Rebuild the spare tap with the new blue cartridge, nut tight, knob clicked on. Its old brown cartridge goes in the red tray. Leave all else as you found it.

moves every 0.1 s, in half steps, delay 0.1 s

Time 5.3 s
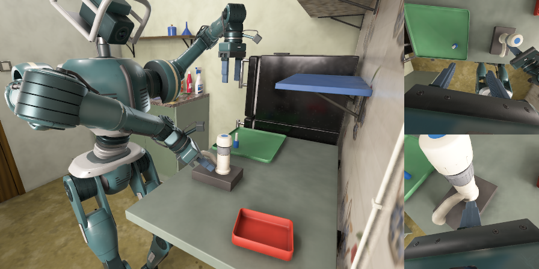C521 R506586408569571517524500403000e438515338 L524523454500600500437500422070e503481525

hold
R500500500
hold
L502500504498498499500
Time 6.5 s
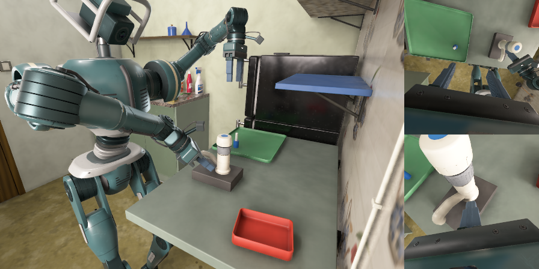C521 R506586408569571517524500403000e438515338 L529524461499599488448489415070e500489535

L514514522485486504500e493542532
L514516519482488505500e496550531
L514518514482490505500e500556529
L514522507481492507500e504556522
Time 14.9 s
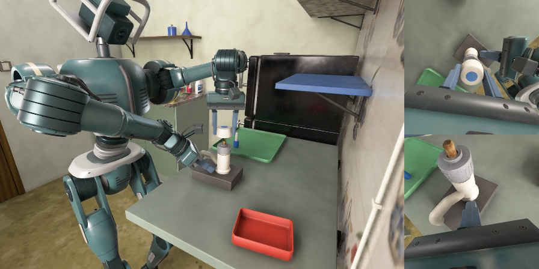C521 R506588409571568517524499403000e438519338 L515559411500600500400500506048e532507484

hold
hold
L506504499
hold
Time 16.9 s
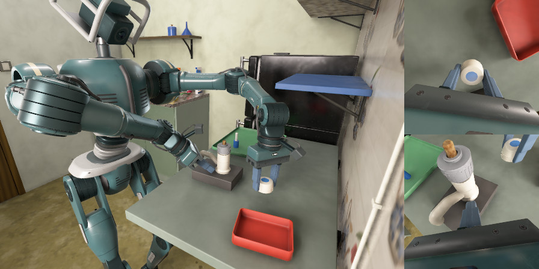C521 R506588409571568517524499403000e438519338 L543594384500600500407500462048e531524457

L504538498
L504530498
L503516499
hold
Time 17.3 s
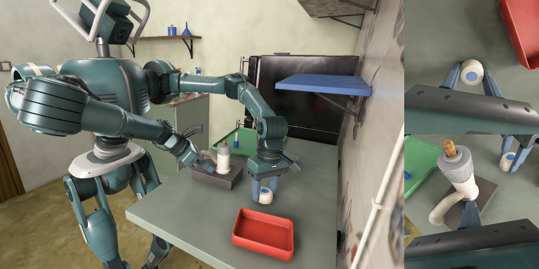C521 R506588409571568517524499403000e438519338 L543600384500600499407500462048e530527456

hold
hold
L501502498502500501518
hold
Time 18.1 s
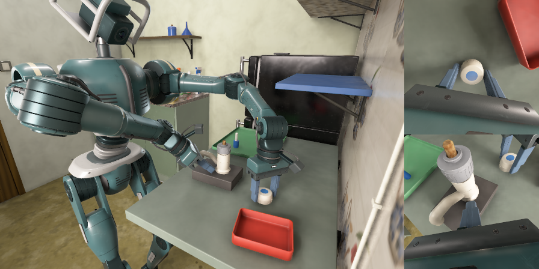C521 R506588409571568517524499403000e438518338 L543598384500600500407500462065e530526456

L497434505500502500500
L489416512500504500500
L483402518500508500500
L476402525500512500500
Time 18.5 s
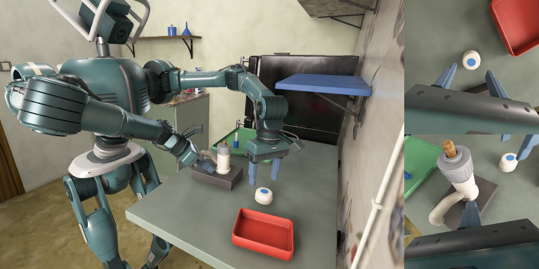C521 R506588409571568517524499403000e438518338 L541581387500600500406500465066e531517461

L466406533500518500500
L457418543502522501500
L444438554502528501500
L436458563502530501500
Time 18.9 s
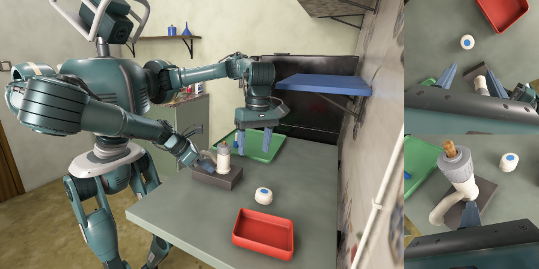C521 R506588409571568517524499403000e438518338 L531564395501600499402500480066e532509471

L431478567502532501500e502484562
L433492564502532501500e500492553
L447502551502524501500e500496543
L465504534501516503500
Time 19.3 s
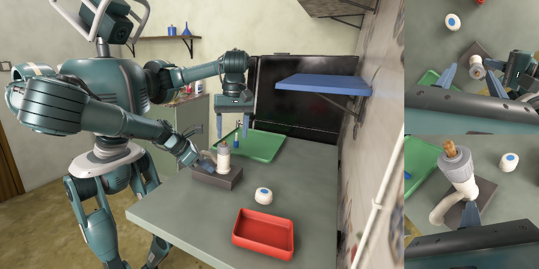C521 R506588409571568517524499403000e438519338 L517560408501600499400501501066e532506482

L484504516
L497504505502502501500
hold
hold
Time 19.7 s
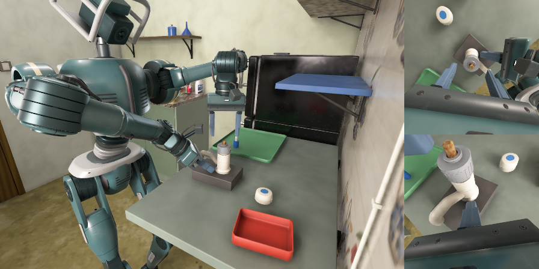C521 R506588408571568517524499403000e438518338 L515560411500600500400500504066e532506484

L503520499
L504538501
L504552501
L503554499
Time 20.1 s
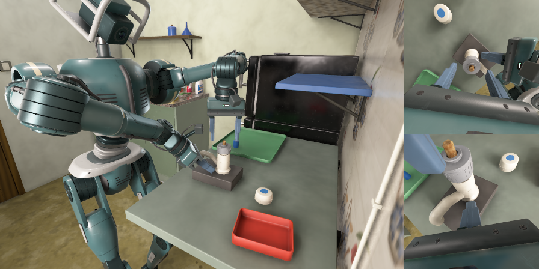C521 R506588409571568517524499403000e438518338 L515566411500600500400500504066e533509484

L503548499
L504534498
L504516498
hold
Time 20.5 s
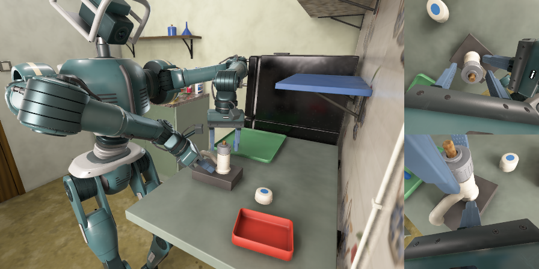C521 R506588409571568517524499403000e438518338 L515574411500600500400500504066e533513484

hold
L503502499500500500460
L503502499500500500460
L503502499500500500460
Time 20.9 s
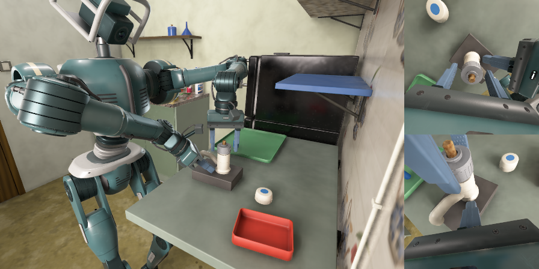C521 R506588409571568517524499403000e438518338 L515573411500600500400500504054e533513484

L503502499499500502460
L503502499499500502460
L504502498500500500490
L504502498500500500490
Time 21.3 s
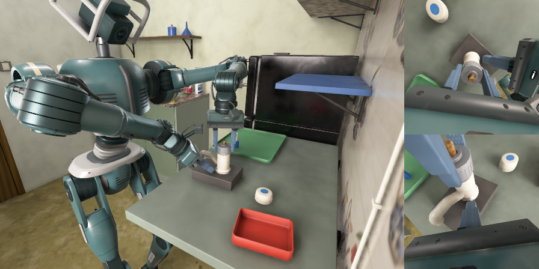C521 R506588409571568517524499403000e438518338 L515573411500600499400500504043e533513484

L504502498500500500490
hold
hold
hold
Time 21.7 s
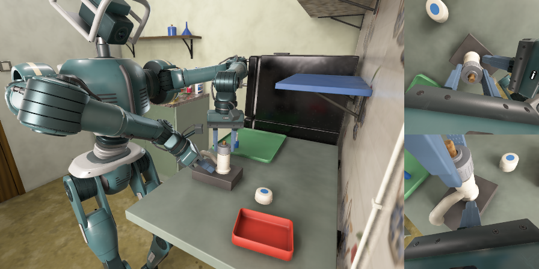C521 R506588409571568517524499403000e438518338 L515573411500600499400500504043e533513484

hold
L504502498500478500500
L504500498500450500500e498490499
L504500498500420500500
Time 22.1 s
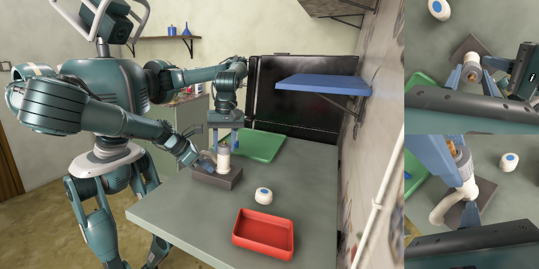C521 R506588409571568517524499403000e438518338 L515573411500600500401500488043e533512484

L504500498499400502500
L504500498499388502500e497488501
L504500498499386502500
L504500498499386502500
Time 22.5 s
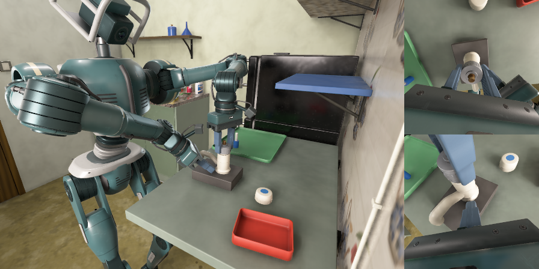C521 R506588409571568517524499403000e438519338 L515573411500600500437500423043e533510484

L504500498497386501500
L504498498497386501500e498490503
L502498497497386501500
L502498497497384501500
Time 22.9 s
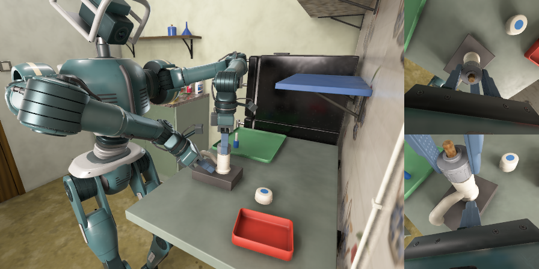C521 R506588409571568517524499403000e438518338 L515573411500600501513501401043e532508483

L502498497497386501500e496486502
L502498497497386501500
L502498497497386498500
L502498497497386498500
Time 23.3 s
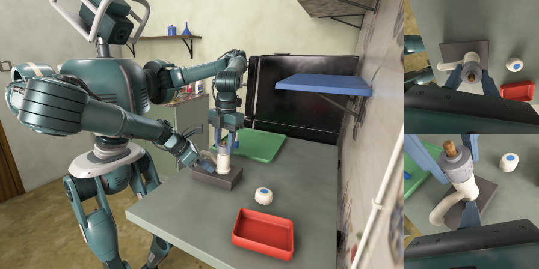C521 R506588409571568517524499403000e438519338 L515573411499600501582501443043e532506483

L502498497497386498500e496486502
L504496498497386498500
L504496498497386498500e494482501
L504496498498386499500
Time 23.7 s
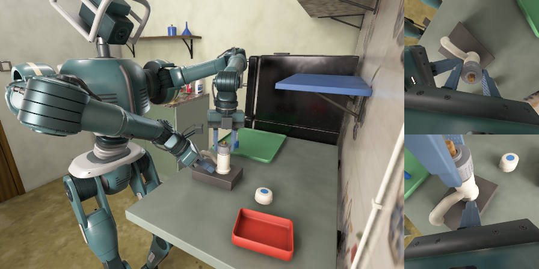C521 R506588409571568517524499403000e438518338 L515573411499600500598501521043e531504483

L504496498499386497500
L504496498499386497500e494482498
L504496498498384499500
L504496498500386500500
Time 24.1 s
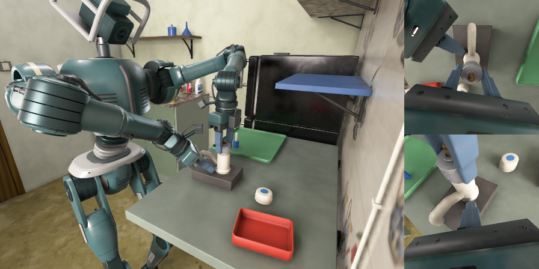C521 R506588408571568517524499403000e438518338 L515573411499600499551501586043e530501483

L504494498500386500500e492478497
L504494498500386500500
L503494499500384500500
L503494499500386500500
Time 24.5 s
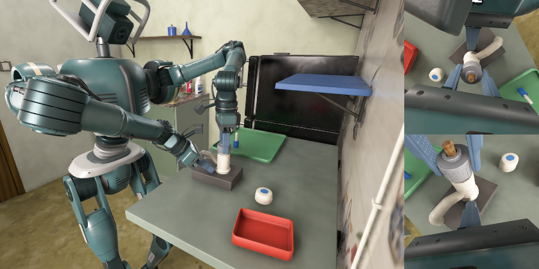C521 R506588408571568517524499403000e438518338 L515573411500600500471500596043e529498483

L503494499500390500500e489476498
L503494499500410500500
L503494499500434500500
L503494499500462500500
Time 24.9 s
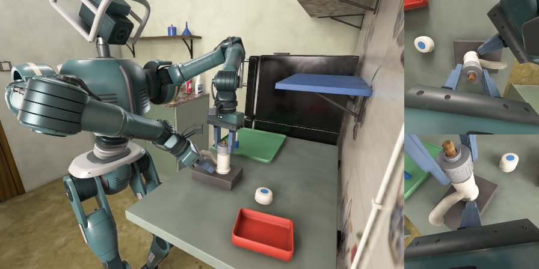C521 R506588408571568517524499403000e438518338 L515573411500600500419500559043e528494482

hold
hold
hold
L503496499500500500513
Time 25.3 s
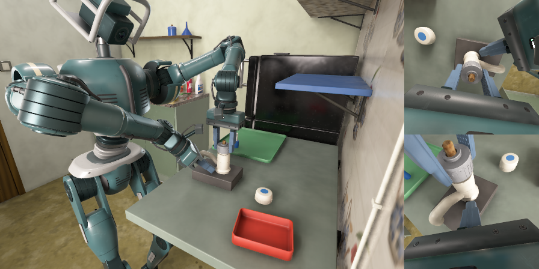C521 R506588408571568517524499403000e438518338 L515573411500600500415500553043e527494482

L503500499
L502502501
L502506501500504500500
L503504499500524500500
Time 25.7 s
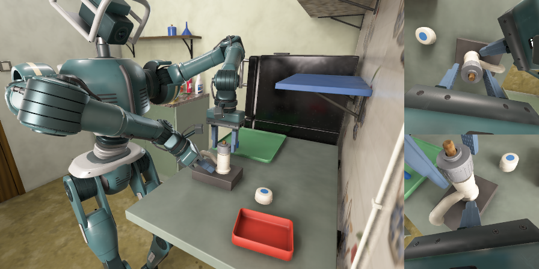C521 R506588409571568517524499403000e438519338 L515573411500600499416501554056e527494482

L503502499502548501500
L503502499502578501500
L503504499500600500500
L503504499500612500500e505514503
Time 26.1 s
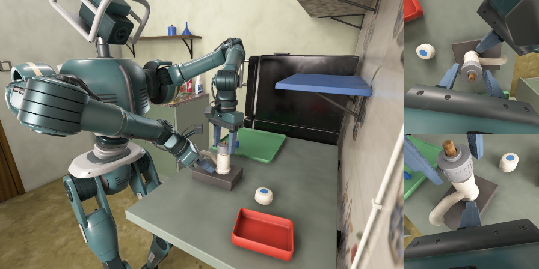C521 R506588409571568517524499403000e438519338 L515573411500600499453501588056e529497483

L503502499501614498500
L503500499501614498500
L503502499502614501500
L503504499502614501500e505510503
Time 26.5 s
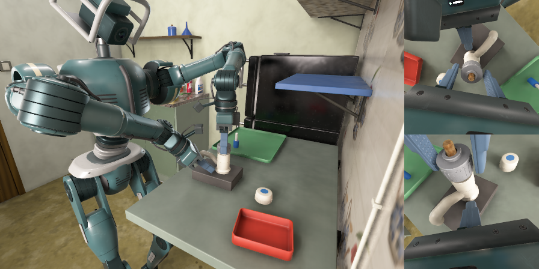C521 R506588409571568517524499403000e438519338 L515573411500600500533500594056e530500483

L503502499500614500500
L501502498500614500500
L503502499500614500500
L503502499501616498500
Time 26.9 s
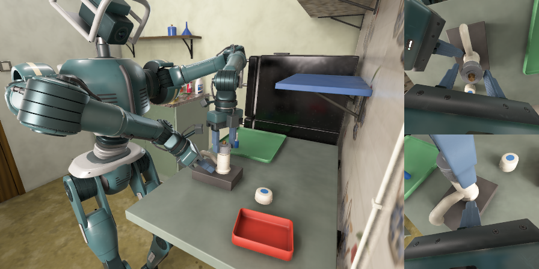C521 R506588409571568517524499403000e438519338 L515573411500600499592500540056e531503484

L503502499501614498500e503508499
L503504499502614501500
L504502498502614501500
L504502498500614500500e502510501
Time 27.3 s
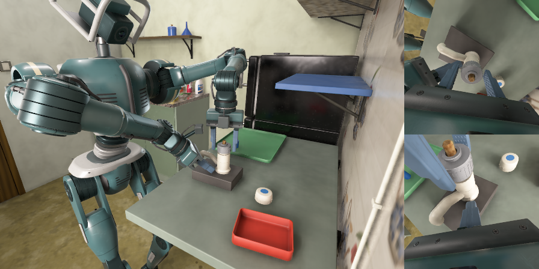C521 R506588408571568517524499403000e438518338 L515573411500600500592500460056e532506484

L503502499500616500500
L503502499500614500500
L503502499502614501500e503508499
L501502498503616499500
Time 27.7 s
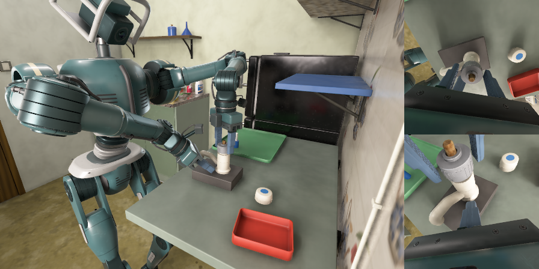C521 R506588409571568517524499403000e438518338 L515573411500600499533500405056e532508484

L501502498501616498500
L503502499500614500500
L503502499502614501500e502508501
L504502498500614500500
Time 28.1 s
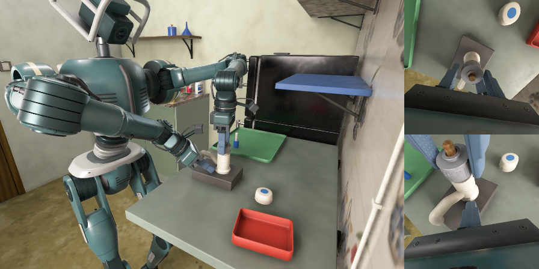C521 R506588409571568517524499403000e438518338 L515573411500600500452500412056e533510484

L504502498500614500500
L503504499502614501500e501506498
L503502499503610499500
L503502499501590498500
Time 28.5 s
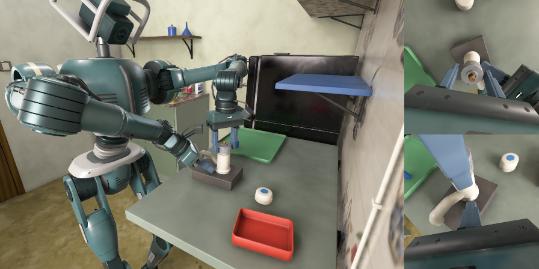C521 R506588409571568517524499403000e438519338 L515573411500600500403500474056e533511484

L503502499500568500500
L503502499500536500500
L504502498500512500500
hold
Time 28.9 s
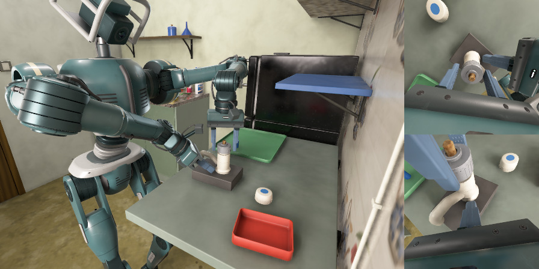C521 R506588409571568517524499403000e438518338 L515573411500600500400500506056e533513484

L501502498500500500460
L501502498500500500460
L503502499499500502460
L503502499501500503460
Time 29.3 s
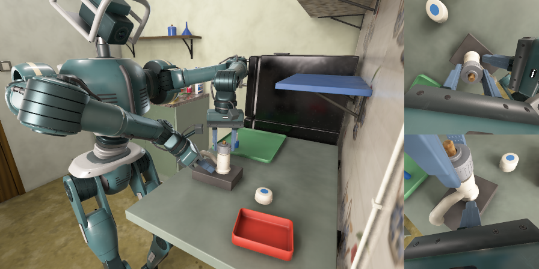C521 R506588409571568517524499403000e438518338 L515573411500600499400500506043e533513484

L503502499502500501490
L503502499502500501490
L503502499502500501490
hold
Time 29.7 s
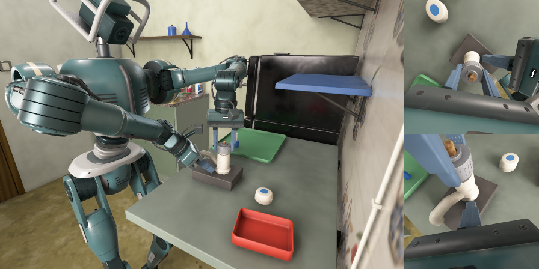C521 R506588409571568517524499403000e438518338 L515573411500600499400500506043e533513484

hold
hold
hold
L503502499502476501500
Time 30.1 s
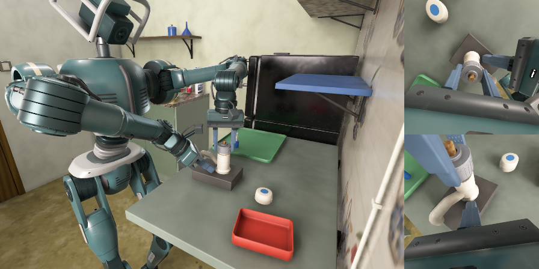C521 R506588409571568517524499403000e438518338 L515573411500600499400500506043e533513484

L503500499499450502500e497490501
L503500499499420502500
L503500499499400502500
L503500499499388502500
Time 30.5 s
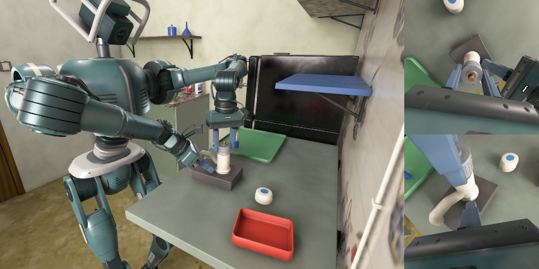C521 R506588408571568517524499403000e438519338 L515573411501600500410501456043e533511484

L503500499499386502500e497486501
L503500499499386502500
L503498499497386501500
L503498499497386501500
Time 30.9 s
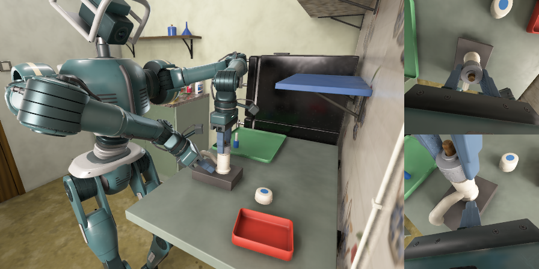C521 R506588408571568517524499403000e438518338 L515573411500600501472501404043e533509483

L503498499497386501500e497486505
L503498499497386501500
L503498499496386499500
L503498499496386499500
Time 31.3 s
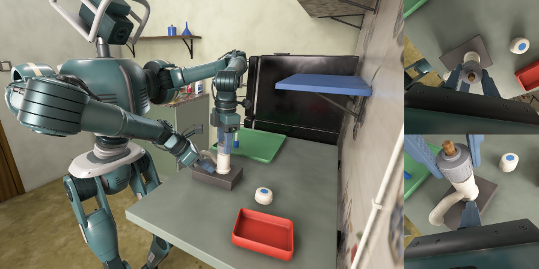C521 R506588408571568517524499403000e438518338 L515573411500600501551501414043e532507483

L503498499497386498500e497486505
L503498499497386498500
L503496499497386498500
L503496499497384498500e495484504
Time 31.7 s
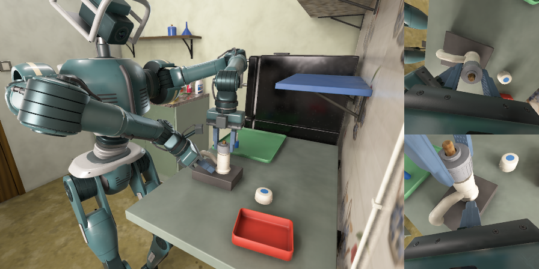C521 R506588408571568517524499403000e438518338 L515573411499600501598501480043e532505483

L503496499498386496500
L503496499499386497500
L503496499499386497500
L503496499499386497500e493478500
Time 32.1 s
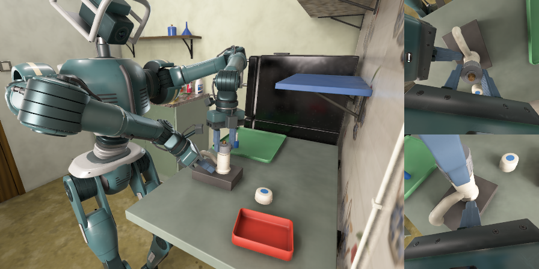C521 R506588408571568517524499403000e438518338 L515573411499600500581501558043e531503484

L503496499499386497500
L503494499501386498500
L503494499501386498500
L503494499501386498500e491476496
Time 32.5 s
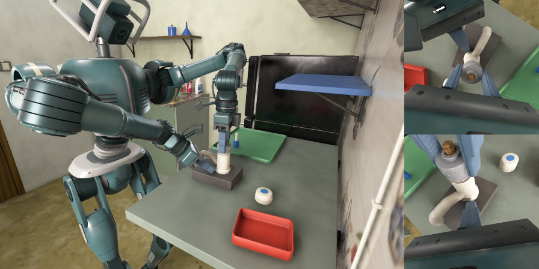C521 R506588409571568517524499403000e438518338 L515573411499600499513501599043e530500483

L503494499501386498500
L503494499500384500500
L503494499500388500500
L503494499500408500500
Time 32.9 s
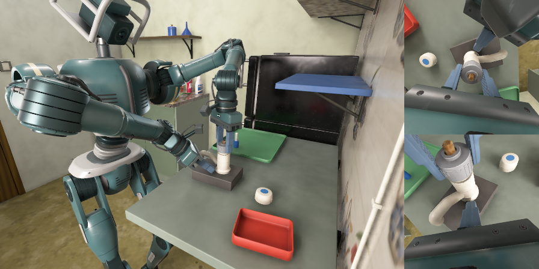C521 R506588408571568517524499403000e438518338 L515573411500600499436501577043e528496483

L503494499500432500500e491480496
L503494499500464500500
L503494499500486500500
hold
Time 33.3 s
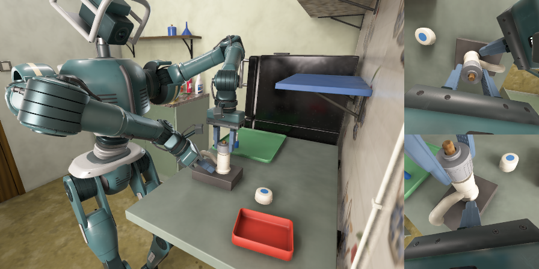C521 R506588408571568517524499403000e438519338 L515573411500600499415500553043e527494482

hold
L503496499500500500514
L503500499
hold
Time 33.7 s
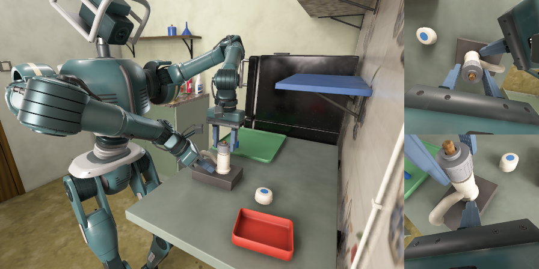C521 R506588409571568517524499403000e438519338 L515572411500600499415501553057e527493482

L501506498502504501500
L501504498502524501500
L503504499502548501500
L503504499500578500500
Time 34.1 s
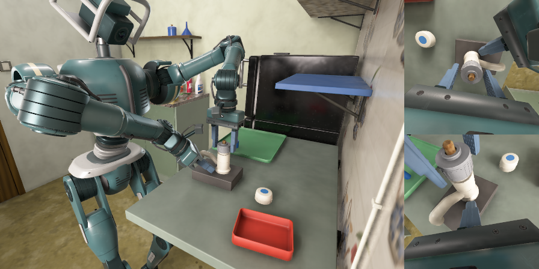C521 R506588409571568517524499403000e438519338 L515572411500600500426500567057e528494482

L503502499500600500500
L503502499500612500500
L503502499501614498500e506514502
L503502499501614498500
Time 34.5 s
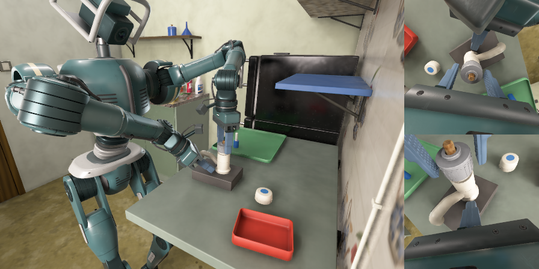C521 R506588409571568517524499403000e438519338 L515572411500600499492501600057e529498483

L503502499502614501500
L503504499502614501500e505512503
L503502499500614500500
L503502499500616500500
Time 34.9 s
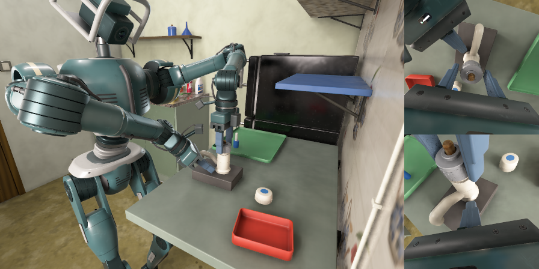C521 R506588409571568517524499403000e438518338 L515572411500600499568500573057e530501483

L503502499500614500500
L503502499500614500500e503512499
L503502499501614498500
L503502499501614498500
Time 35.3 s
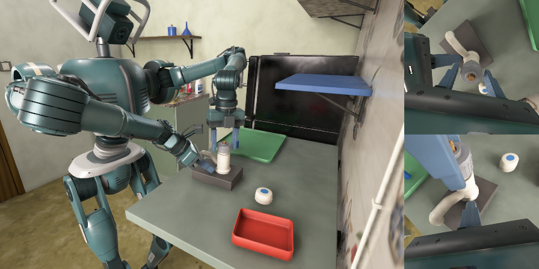C521 R506588409571568517524499403000e438519338 L515572411500600499600500500057e531504484

L503502499502614501500e503510499
L504502498502614501500
L502502497500614500500
L503502499500614500500e502510501
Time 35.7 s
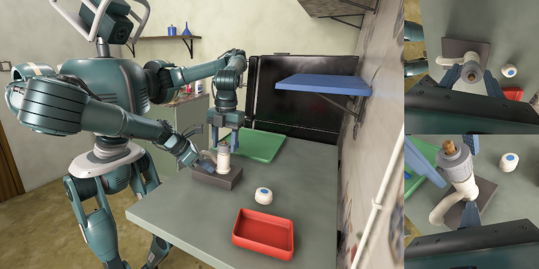C521 R506588408571568517524499403000e438518338 L515572411500600500568500426057e532507484

L503502499500614500500
L503502499503614499500
L503504499503614499500e503508499
L504502498500614500500
